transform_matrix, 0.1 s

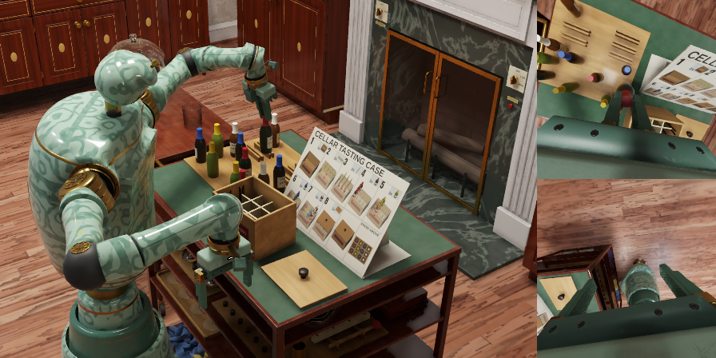R 420 -382 1040, 0 0 -100, -72 -70 0, 110. L 427 415 1084, 18 18 -97, 70 -71 0, 18. Base. Camera 635 -1608 2072, -8 85 -51, 100 10 0
right matrix: 0.696 -0.718 -0.004 0.420 -0.718 -0.696 0.004 -0.382 -0.005 0.000 -1.000 1.040; gripper: 0.110
left matrix: 0.690 0.702 0.176 0.427 0.680 -0.712 0.176 0.415 0.249 -0.002 -0.968 1.084; gripper: 0.018
base: 0.000 0.000 0.000

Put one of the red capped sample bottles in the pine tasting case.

right matrix: 0.696 -0.718 -0.004 0.420 -0.718 -0.696 0.004 -0.382 -0.006 0.000 -1.000 1.040
left matrix: 0.692 0.702 0.171 0.414 0.680 -0.713 0.171 0.358 0.242 -0.002 -0.970 1.087; gripper: 0.000
